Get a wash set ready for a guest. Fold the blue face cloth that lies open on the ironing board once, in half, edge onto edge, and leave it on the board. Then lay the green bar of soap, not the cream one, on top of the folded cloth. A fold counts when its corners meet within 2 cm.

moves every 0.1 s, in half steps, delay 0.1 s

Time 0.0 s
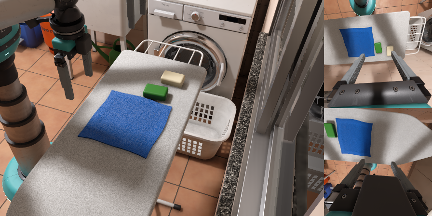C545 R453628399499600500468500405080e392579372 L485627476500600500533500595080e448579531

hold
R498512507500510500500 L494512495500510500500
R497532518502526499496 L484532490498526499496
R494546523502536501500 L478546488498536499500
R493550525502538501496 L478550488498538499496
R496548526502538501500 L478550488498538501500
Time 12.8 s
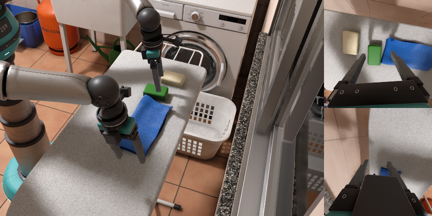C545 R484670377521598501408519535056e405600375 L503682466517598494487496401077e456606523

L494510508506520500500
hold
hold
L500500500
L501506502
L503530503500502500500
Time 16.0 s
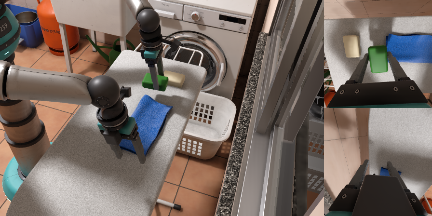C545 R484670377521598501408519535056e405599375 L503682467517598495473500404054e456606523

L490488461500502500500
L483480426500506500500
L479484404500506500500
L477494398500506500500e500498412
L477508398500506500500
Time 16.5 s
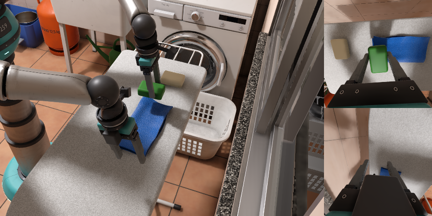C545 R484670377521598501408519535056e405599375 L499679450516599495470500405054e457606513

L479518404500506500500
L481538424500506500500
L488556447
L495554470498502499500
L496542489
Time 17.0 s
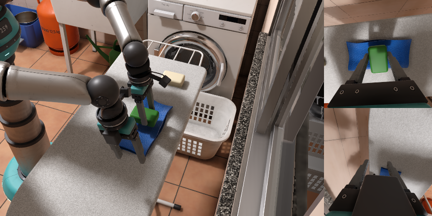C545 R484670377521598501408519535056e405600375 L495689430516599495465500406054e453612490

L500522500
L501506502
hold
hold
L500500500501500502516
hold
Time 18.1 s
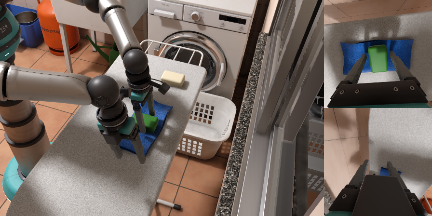C545 R484670377521598501408519535056e405600375 L495692429516599494465500406070e453615489

L490410516
L484412530500500500500
L477422549
L474440565502500499500
L473458569e501462577
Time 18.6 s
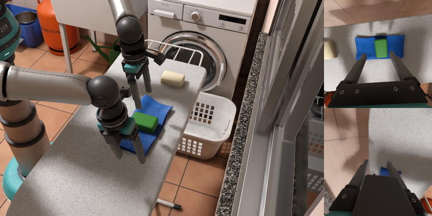C545 R484670377521598501408519535056e405600375 L491669436516598493465500406070e456601501

L478476553
L491492526
hold
hold
hold
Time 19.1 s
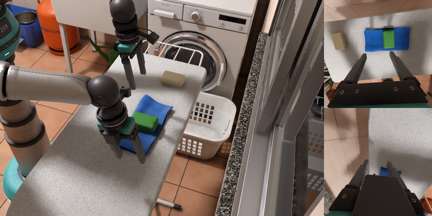C545 R484670377521598501408519535056e405600375 L487663447517598494465500406070e456595513

hold
hold
hold
hold
hold
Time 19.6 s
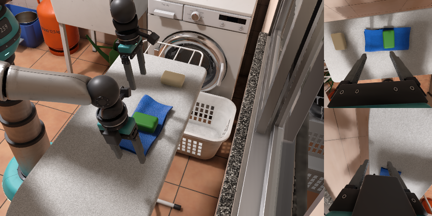C545 R484670377521598501408519535056e405600375 L487663446516598494465500406070e456595513

hold
hold
hold
hold
hold
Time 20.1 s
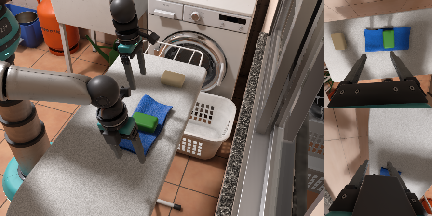C545 R484670377521598501408519535056e405600375 L487663446516598494465500406070e456595513

done
